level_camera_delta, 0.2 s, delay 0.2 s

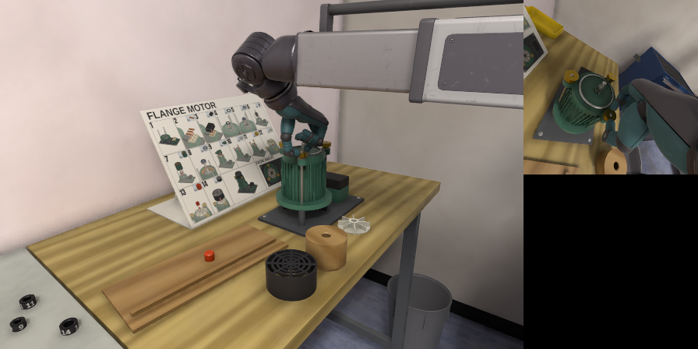R 78 202 689, 0 100 1, 87 0 50, 1, tips 13 32 106, 19 62 103, 7 33 70, -8 29 64, -17 31 56. Base. Camera 1194, -1 33 94, 100 4 0

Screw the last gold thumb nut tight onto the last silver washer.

R499500500500505500499t510525479i504480488m500500500r500500498l500500500 B500500500
